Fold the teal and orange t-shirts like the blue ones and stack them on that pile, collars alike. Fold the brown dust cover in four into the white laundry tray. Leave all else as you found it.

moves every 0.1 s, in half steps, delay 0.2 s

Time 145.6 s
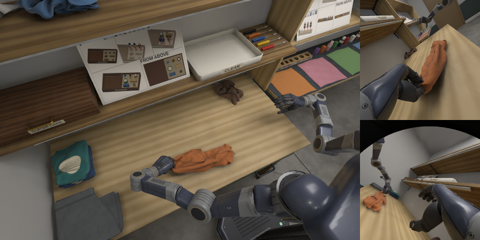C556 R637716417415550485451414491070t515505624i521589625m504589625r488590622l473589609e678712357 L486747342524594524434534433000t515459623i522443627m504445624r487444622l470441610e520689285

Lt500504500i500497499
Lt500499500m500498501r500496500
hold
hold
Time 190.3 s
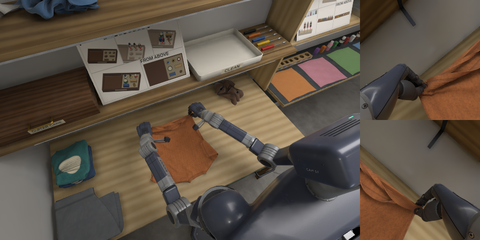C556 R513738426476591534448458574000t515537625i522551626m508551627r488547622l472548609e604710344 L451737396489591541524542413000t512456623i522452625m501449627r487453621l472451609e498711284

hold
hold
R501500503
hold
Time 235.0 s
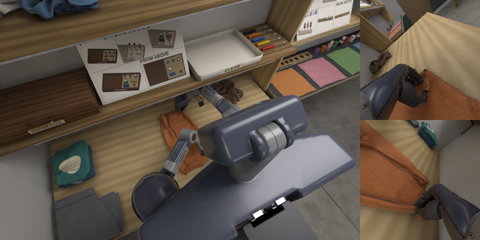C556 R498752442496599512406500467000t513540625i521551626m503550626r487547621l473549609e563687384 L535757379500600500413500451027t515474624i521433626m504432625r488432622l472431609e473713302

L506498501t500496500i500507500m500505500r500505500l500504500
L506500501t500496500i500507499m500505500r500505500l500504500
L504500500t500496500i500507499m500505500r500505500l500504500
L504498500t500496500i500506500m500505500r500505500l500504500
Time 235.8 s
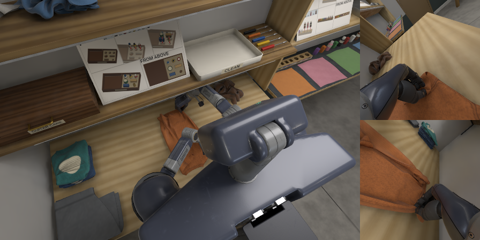C556 R498752442496599512406500467000t513540625i521551626m503550626r487547621l473549609e563687384 L537757380500600500413500451004t515465624i521447626m504444625r488444622l472442609e473713304

Lt500493500m500506500r500506500l500505500
Lt501490497i499506498m501503499l500506500
Lt502475490i498515494m501507496
Lt505462481i497522490m501510494
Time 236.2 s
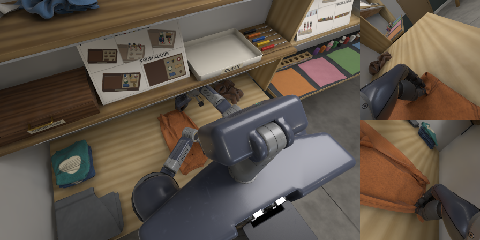C556 R498752442496599512406500467000t513540625i521551626m503550626r487547621l473549609e563687384 L537757380500600500413500451000t515463626i522449626m503449626r488451622l472447609e473713305

Lt506459478i496523488m501511494
hold
hold
hold
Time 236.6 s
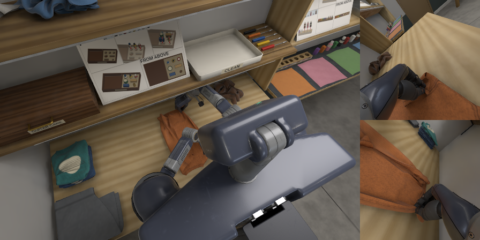C556 R498752442496599512406500467000t513540625i521551626m503550626r487547621l473549609e563687384 L537757380500600500413500451000t514460625i522451625m503450625r488453622l472451609e473713304

Lt507464479
Lt507465480
hold
hold
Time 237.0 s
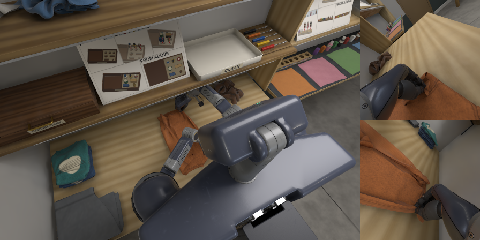C556 R498752442496599512406500467000t513540625i521551626m503550626r487547621l473549609e563687384 L537757380500600500413500451000t513455623i522450626m502448627r488453622l472451609e473713304

L498494499
L498486499
L496478498
L494474495
L491470496
L488468497
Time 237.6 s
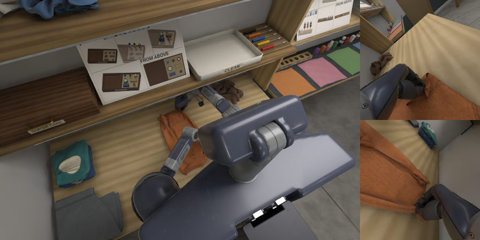C556 R498752442496599512406500467000t513540625i521551626m503550626r487547621l473549609e563687384 L537754380500600500413500451000t513454623i522450626m502448627r488453622l472451609e473712305

L486470498
L484476497m503514492
L485482495
L488486497
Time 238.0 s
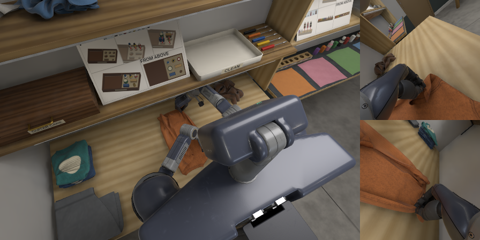C556 R498752442496599512406500467000t513540625i521551626m503550626r487547621l473549609e563687384 L534748380500600500413500451000t513453623i522450626m502448627r488453622l472451609e472712305

hold
hold
L501498498t508469482
hold
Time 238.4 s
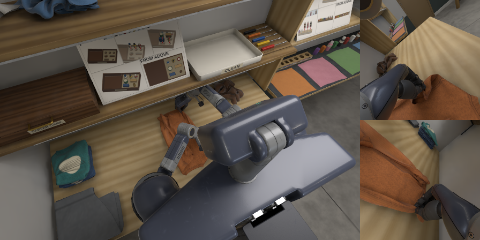C556 R498752442496599512406500467000t513540625i521551626m503550626r487547621l473549609e563687384 L532745380500600500413500451000t512452622i521454624m501448627r488453622l472451609e471712304

R499496497 L499498497i497519490
R497494496 L495492496
R495492496 L490486493
R494492493501500498500 L482480492
R493490492 L475480488
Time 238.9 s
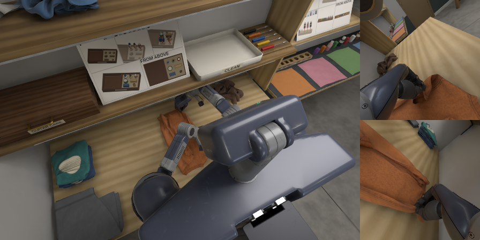C556 R498752442496599512406500467000t513540625i521551626m503550626r487547621l473549609e563687384 L531744379500600500413500451000t511452622i521454624m501448627r488453622l472451609e471712304

R491490491 L471484486
R488492492 L467488485500498500500
R486496491 L463496485
R487498490 L461502484500500500500
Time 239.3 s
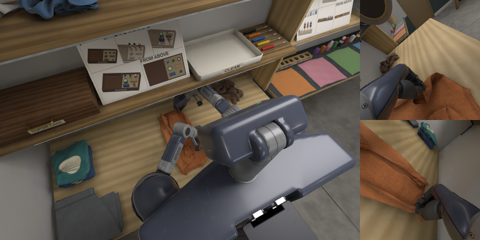C556 R496750441497599512406501467000t513540625i521551626m503550626r487547621l473549609e563687383 L526740377500600500413500451000t511452622i521454624m501448627r488453622l472451609e470713302

R487500490 L460504486
R487502490 L461508484
R489504490 L463512485
R489504490 L465516486
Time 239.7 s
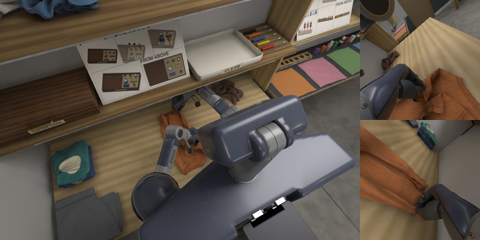C556 R493750439497599512406501467000t513540625i521551626m503550626r487547621l473549609e561688383 L517741374500600501413501451000t511452622i521454624m501448627r488453622l472451609e471715296

R489506490 L468522487
R491506491 L472526489
R493508492 L478530490
R493508492 L484528492
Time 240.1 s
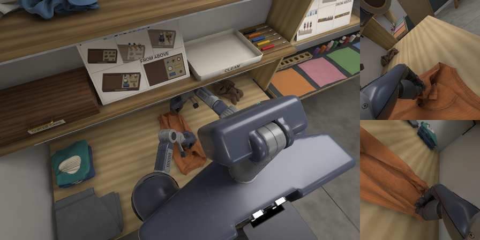C556 R491752438497599512406501467000t513540625i521551626m503550626r487547621l473549609e560688382 L510745371500600500413501451000t511452622i521454624m501448627r488453622l472451609e473716290

R494506495 L489522495
R497502496 L495518496
R500500496 L499510497
R502500496
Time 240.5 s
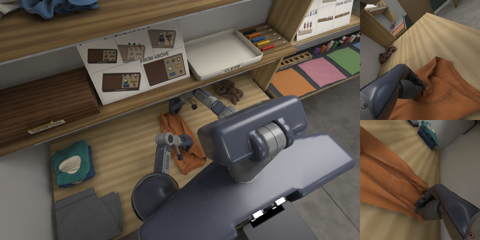C556 R489754437497599512406501467000t513540625i521551626m503550626r487547621l473549609e558687382 L506751370500600500413500451000t511452622i521454624m501448627r488453622l472451609e475717286

hold
hold
R499498497 L497500496
R497498496 L496500494
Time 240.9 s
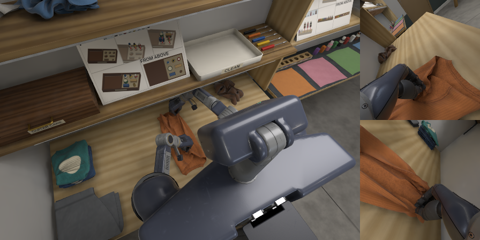C556 R489754437497599512406501467000t513540625i521551626m503550626r487547621l473549609e558687382 L506752370500600500413500451000t511452622i521454624m501448627r488453622l472451609e475717286

R496498494 L493502490
R496498494 L492502489
R496500494499500502500 L492502489
R496500494 L493502488
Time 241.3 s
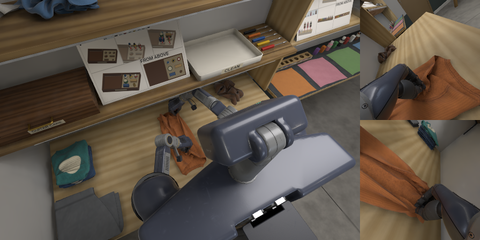C556 R488754437497599512405501467000t513540625i521551626m503550626r487547621l473549609e558687382 L505752369500600500413500451000t511452622i521454624m501448627r488453622l472451609e476717285

R496500494 L493502490500502500500
L496502494
R500498496 L497500496
L499500497
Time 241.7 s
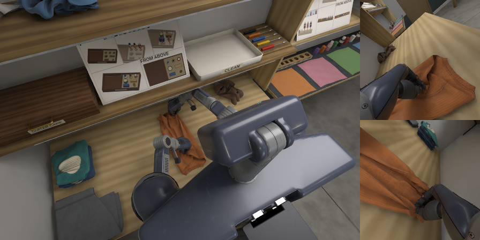C556 R487754436496599511405500467000t513540625i521551626m503550626r487547621l473549609e557687382 L504753367500600500412500452000t511452622i521454624m501448627r488453622l472451609e477717283

hold
hold
R497498496t506534482i498481491m502491494r500502501l499502501 L498498495t508473485i498515492m504511494r500497500l500497501
R494496495t504514493i499497497m501504498r499512502l497510501 L494496493t505494495i500499499m503500497r500492500l498489502
R491494491t502489499i500514501m501514500r499522501l498520501 L490496493t504518502i502480502m501485499r499478500l499479501
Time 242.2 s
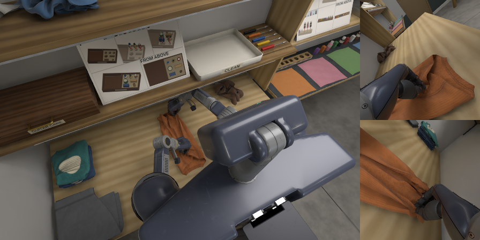C556 R487754436496599511405500467000t513540625i521551626m503550626r487547621l473549609e557687381 L503753367500600500412500452000t511452622i521454624m501448627r488453622l472451609e477717283

R489494490t502480501i500516500m501517500r499525501l500520500 L488496492499498502500t504528503i502475502m501484499r500477500l501479500
R485494489t502476501i500521499m501515499r501515499 L485492489t504532503i500480501m501485498l501488499
R484492488t500487500i500513499m500511499l501508499 L484490488500500500500t501515500i498489499m501491499r500492500l502493499
R484490486t500496500i500506500m500506500l501505499 L484490488t500503500l501496499
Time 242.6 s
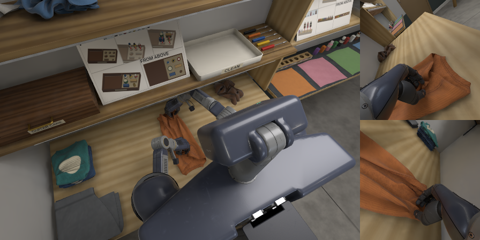C556 R485754435496599511406500467015t515532624i521562626m504563626r486568623l470568610e556687381 L501752366500600500413500451014t514466624i523438626m503435626r487434622l471432611e478717282

R485490489 L485488489i499497500
R489488490i500499500 L486486491
R493486492t500501500 L488486492
R496484494 L492486494
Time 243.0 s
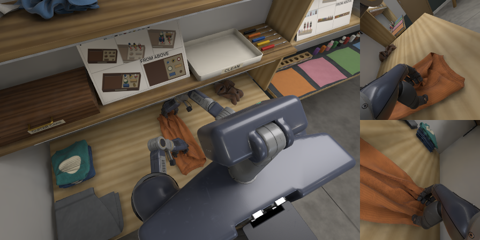C556 R481752433496599511406500467039t515520624i521574626m504573625r488574622l472576609e555688380 L497749364500600500413500451038t515480625i521427625m504427625r487426622l473425609e479717280

R498482495 L492484494
R498480495 L492480494
R497480496 L494478495
R497480496 L495480496
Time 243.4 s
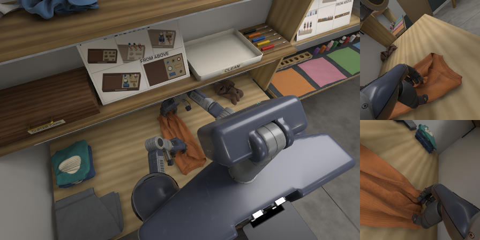C556 R480749432496599511406500467038t515520624i521573625m504573625r488574622l472576609e555688380 L495746362500600500413500451038t515480625i521427625m504427625r487426622l473424609e479717280

R499480497 L495482496
R502484496 L497484496
R501486498 L499488497
hold
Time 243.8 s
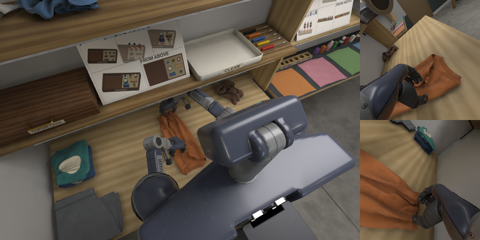C556 R479745431496599511405500467038t515520624i521573625m504573625r488574622l472576609e556688380 L494742362500600500413500451038t515480625i521427625m504427625r487426622l473424609e478717281

hold
hold
R505498498498504499500t500499500i500501500m500501500r500501500l500501500 L492498503498496499500t500501500i500499501m500499501r500499500l500499500
R509496500498510499500 L481498509499490497500
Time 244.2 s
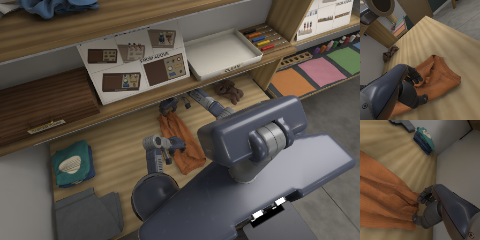C556 R479744432496599511405500467038t515520624i521573625m504573625r488574622l472576609e556688381 L494741362500600500413500451038t515480625i521427625m504427625r487426622l473424609e478717282

R513496501496514498500 L468500516499484497500i500499500m500499500l500499500
R516496503494518499500 L461500522499478497500
R518496504493522501500 L456498528500474496500
R520496505494524499500e523512498 L453498529500472496500
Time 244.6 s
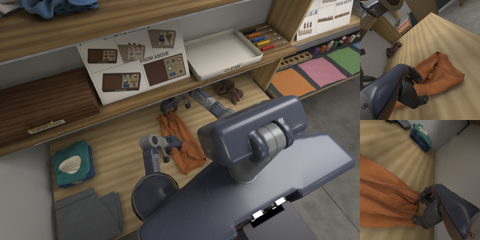C556 R481743432498600509403500475040t515520624i521574625m504574625r487575622l472577609e558689380 L488741365502600499418501443039t515480625i521426626m504426625r487425622l473424609e477717283

R517496506494526499500e521510499 L454498532499470497500
R517496506493526501500 L458500533499470497500
R516498503493524501500 L461500537500472496500
R515496505494526499500 L465500537500472496500e475494515
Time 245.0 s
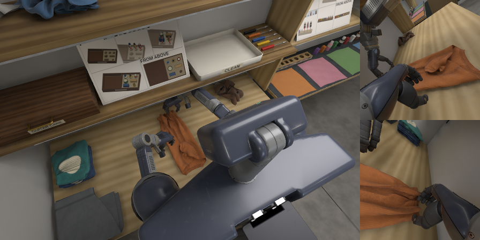C556 R485743434499600504400499494040t515519624i521574625m504574625r487575622l472577609e562692379 L478741372505600499432503427040t515481625i521426625m504425625r487425622l473423609e474717285

R512496503492526498500 L469498538500472496500
R510498502494524499500 L471498539500470496500
R507498503494524499500 L474498541500470496500
R506498501493526501500 L478500543499472497500
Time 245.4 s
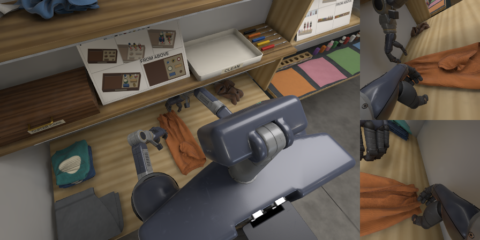C556 R488742435499600498401500514040t515519624i521574625m504574625r487575622l472577609e565695377 L471741380509600499450504414040t515481625i521426625m504425625r487425622l473423609e469716289

R505498503492526503500 L484500543499472497500
R505498504494524504500 L488498545498472495500
R502498505494524504500 L490500546498472495500
R499500506494526504500 L491500549497470496500
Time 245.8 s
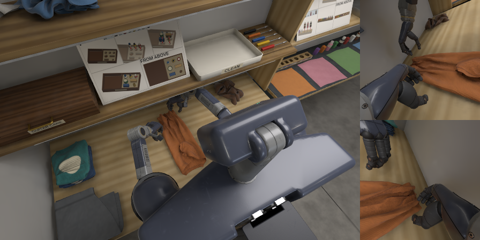C556 R489742435498600494405500530040t515519624i521574625m504574625r487575622l472577609e567697375 L466741389512599500467504406040t515481625i521426625m504425625r487425622l473423609e466714293

R499500506494526504500 L492500549497470496500
R499500506494524504500 L495500548498472495500
R498500508494524504500 L497502549500472496500
R498500508494524504500 L498502552500472496500
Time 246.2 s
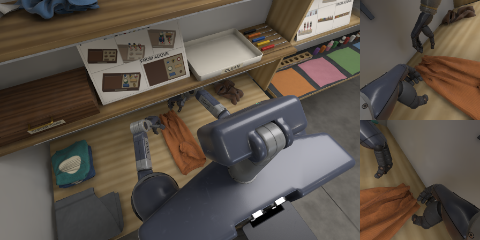C556 R488742437493599489414499550040t515519624i521574625m504574625r487575622l472577609e567699374 L464742402516599501492502400040t515481625i521426625m504425625r487425622l473423609e463712300

R500502504494526504500 L497502554498472495500
R500504504494524504500 L498504556497472496500
R501506503496520505500 L503514554499476497500
R499510497496516503500 L508522550501484498500
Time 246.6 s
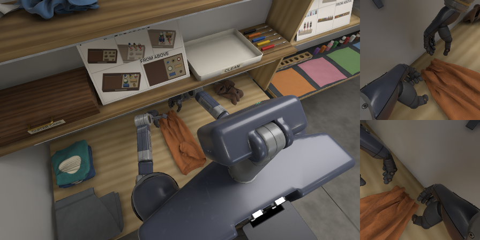C556 R488743439487598486425500566040t515519624i521574625m504574625r487575622l472577609e567700372 L463742414520598503513500401040t515481625i521426625m504425625r487425622l473423609e462708309

R494518495497510501500 L507524541501490498500
R490524493 L504520529503492499500
R494518495 L502512514
hold
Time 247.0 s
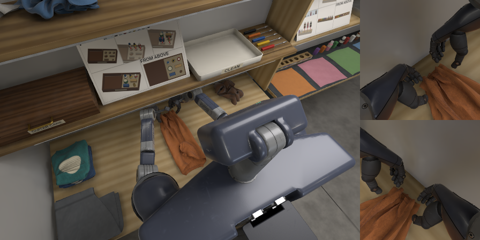C556 R487746439484597484432501573040t515519624i521574625m504574625r487575622l472577609e566701371 L464747424521598504524499403040t515481625i521426625m504425625r487425622l473423609e462704318

L502498496500500500500
hold
hold
R499502497 L501504498
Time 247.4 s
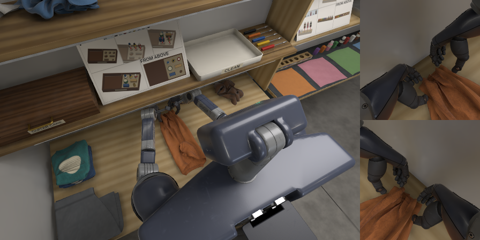C556 R486748439484598484432501573040t515519624i521574625m504574625r487575622l472577609e565701370 L465748426522597505526500403040t515481625i521426625m504425625r487425622l473423609e463703319

R499506497 L501508498
R499510497502500501500 L503510499
R499514497 L502514501
R500518496 L502516501
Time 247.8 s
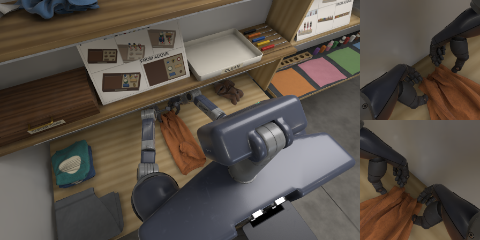C556 R486749439484598485432500573040t515519624i521574625m504574625r487575622l472577609e565701370 L465750426522597505526499403040t515481625i521426625m504425625r487425622l473423609e463703319

R500520496 L503518499
R499520497 L504518500
R499518497 L504516500
R499512497 L502510501
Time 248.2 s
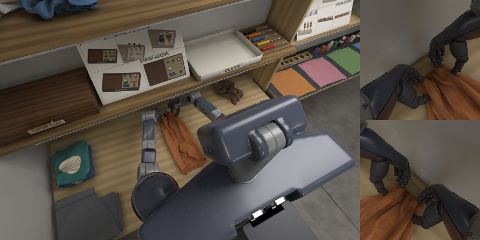C556 R486754438484598485432500573040t515519624i521574625m504574625r487575622l472577609e565701370 L465754426522597505526499403040t515481625i521426625m504425625r487425622l473423609e463703320

R501508498 L500508500
L501504498
hold
hold
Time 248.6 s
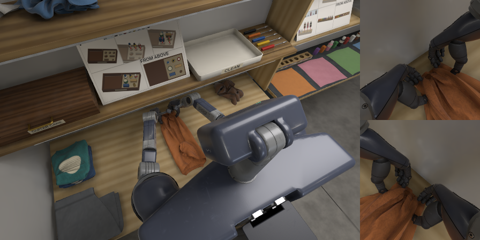C556 R485756439484598485432500573040t515519624i521574625m504574625r487575622l472577609e564701370 L465756427522597505526499403040t515481625i521426625m504425625r487425622l473423609e464703320

Rm499500500 L501498498
R500500496 L501500498
R500502496 L501502498
hold
R501502498 L503502499
R501504498m500501501
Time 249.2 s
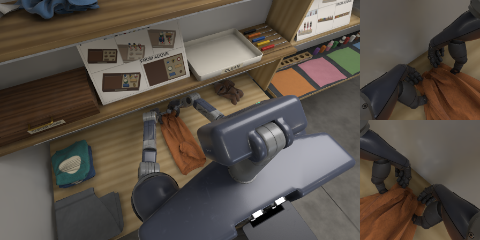C556 R485756438484598485432500573040t515520624i521574625m504574625r487575622l472577609e564701370 L465757427522597505526500403040t515481625i521426625m504425625r487425622l473423609e464703320

R500504496 L501502498
hold
L501502498
R502506496m501501501 L501504498
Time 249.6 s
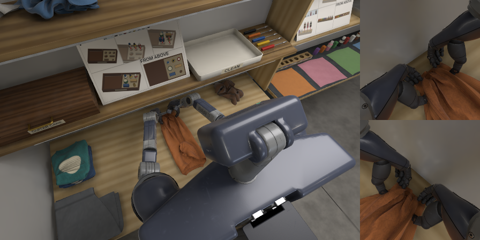C556 R485757439484598485432500573040t515519624i521574625m504574625r487575622l472577609e564701370 L466757427522597505526500403040t515481625i521426625m504425625r487425622l473423609e464703320

Lt500500499i501500500
Lm500500501
Rm500502501
Lr501500500
Li500499500
hold
Rt500505500i500496500m500496500r500495500l501495500 L503502495t500496501i499505500m500505500r500505500l500505500
R503506495m500495500 L503504493
R504506491t500505500i500496500r500495500l500495500 Lt500496500i500505500m500505500r499505500l500505500
